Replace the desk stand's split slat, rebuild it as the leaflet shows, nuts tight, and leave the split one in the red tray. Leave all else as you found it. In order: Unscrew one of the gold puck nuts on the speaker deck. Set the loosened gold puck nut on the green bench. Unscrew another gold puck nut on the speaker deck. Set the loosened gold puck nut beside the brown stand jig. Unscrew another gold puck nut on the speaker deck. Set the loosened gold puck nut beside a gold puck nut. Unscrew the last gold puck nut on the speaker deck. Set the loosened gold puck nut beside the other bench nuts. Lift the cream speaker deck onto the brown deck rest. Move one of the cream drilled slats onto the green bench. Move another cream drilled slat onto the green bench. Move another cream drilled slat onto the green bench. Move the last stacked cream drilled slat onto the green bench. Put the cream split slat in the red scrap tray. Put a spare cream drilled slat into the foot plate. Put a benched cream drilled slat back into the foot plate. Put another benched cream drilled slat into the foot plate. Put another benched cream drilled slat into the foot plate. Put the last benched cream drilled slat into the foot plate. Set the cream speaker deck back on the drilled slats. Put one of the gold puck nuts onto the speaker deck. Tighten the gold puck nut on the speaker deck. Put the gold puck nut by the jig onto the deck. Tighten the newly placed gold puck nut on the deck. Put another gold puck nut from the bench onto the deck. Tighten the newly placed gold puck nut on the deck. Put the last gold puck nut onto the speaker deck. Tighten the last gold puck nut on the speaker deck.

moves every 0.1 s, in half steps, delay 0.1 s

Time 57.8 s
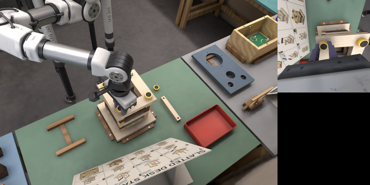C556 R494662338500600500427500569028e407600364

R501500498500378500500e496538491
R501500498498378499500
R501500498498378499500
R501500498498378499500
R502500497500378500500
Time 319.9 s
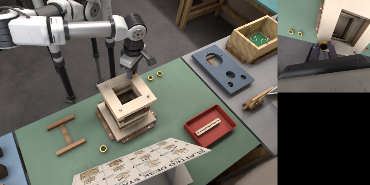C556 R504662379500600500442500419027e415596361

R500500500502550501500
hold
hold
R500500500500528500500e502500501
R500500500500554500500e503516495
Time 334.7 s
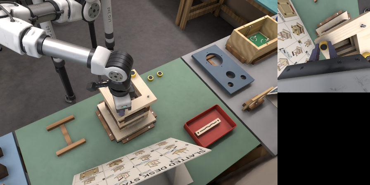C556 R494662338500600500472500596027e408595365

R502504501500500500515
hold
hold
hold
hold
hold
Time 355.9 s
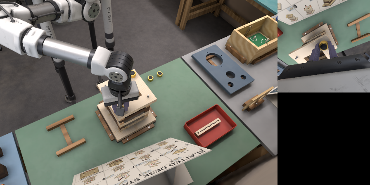C556 R494662338500600500402500481027e408596365

R502500501500620500500e498502499
R502502501500620500500e498504499
R500500500500620500500e498504499
R500500500500620500500e498506499
R500500500500596500500
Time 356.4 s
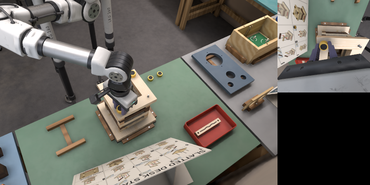C556 R494662338500600500434500575027e408596365

R502500501500552500500
R502500501500516500500
hold
hold
R500500500500500500515
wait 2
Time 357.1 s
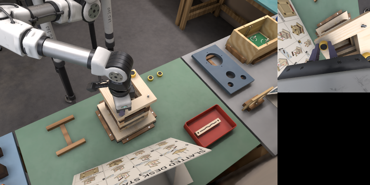C556 R494662338500600500472500596027e408596365

hold
hold
hold
R500500500500474500500
R500500500500430500500
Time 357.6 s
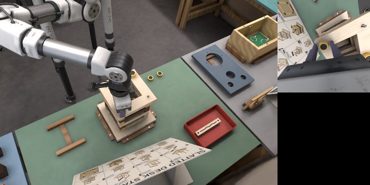C556 R494662338500600500471500596042e408597365

R500500500500396500500
R500502500500382500500
R500502500500380500500e497538489
R500500500500380500500
R500500500500380500500
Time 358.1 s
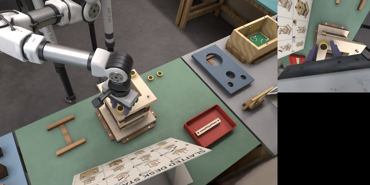C556 R494663338500600500411500546042e407603363

R500500500500380500500
R500500500500378500500
R500500500498378499500
R500500500500380500500
R500500500500380500500
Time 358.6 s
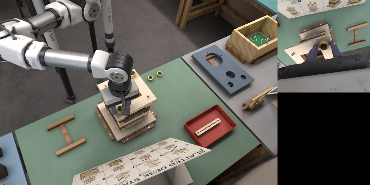C556 R494663338500600500416500446042e407610361

R500500500500380500500e501530494
R500500500501380498500
R500500500500380500500
R501500498500378500500
R500500500500378500500
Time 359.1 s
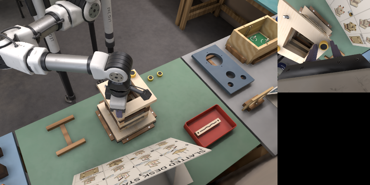C556 R494662338500600500503500400042e407616360

R500500500500380500500e499492502
R500500500498380499500e498484503
R500500500500380500500
R500500500500380500500
R500502500500380500500
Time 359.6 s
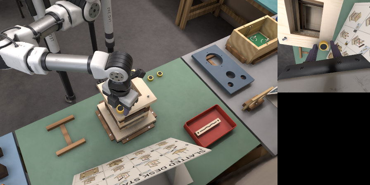C556 R494662338500600500588500452042e407616360

R500500500500378500500e499492502
R500500500500378500500e498482503
R500498500500380500500
R500500500500380500500
R500500500500404500500
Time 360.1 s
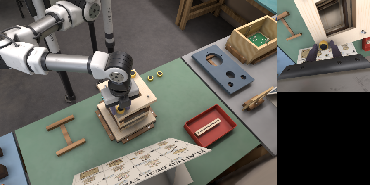C556 R494662338500600500586500551042e407616360

R500500500500448500500
hold
hold
R500500500500500500460
R500500500500500500460
R500500500500500500460
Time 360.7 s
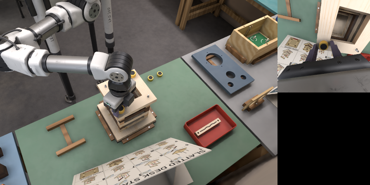C556 R494662338500600500556500583042e407618360

hold
R500500500500500500466
hold
R500500500500524500500
R500500500500568500500
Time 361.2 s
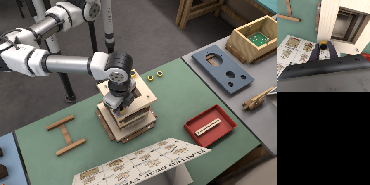C556 R494662338500600500556500583028e407618360

R500500500500602500500
R500500500500614500500
R500500500500616500500
R500500500500616500500
R500500500500616500500
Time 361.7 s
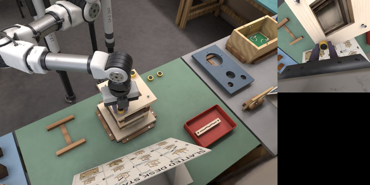C556 R494662338500600500598500519028e407614360

R500500500500616500500
R500500500500618500500
R500502500500618500500
R502502501502618501500
R502502501502616501500
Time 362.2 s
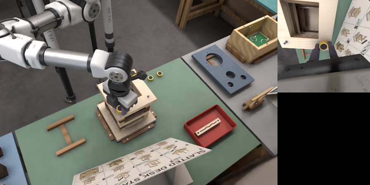C556 R494662338500600500569500427028e407608362

R502502501500616500500
R500500500500616500500
R500502500500616500500
R500502500500616500500e500476507
R500502500500618500500
